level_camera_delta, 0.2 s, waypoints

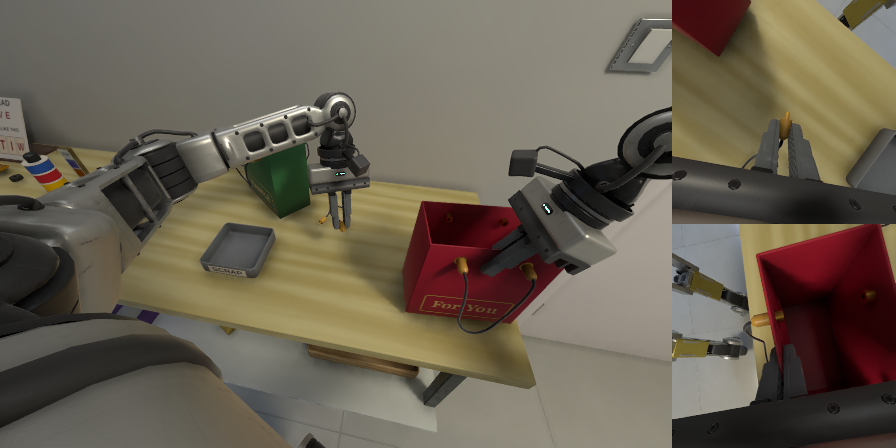R 224 304 235, -41 91 4, 12 1 99, 3. L 10 369 396, 7 95 -30, -98 0 -22, 11. Base. Head 33 44. Camera 474, 0 69 72, 100 0 0

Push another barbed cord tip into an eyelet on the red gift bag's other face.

R507499499501482500497 L505494495500491500489 E500500
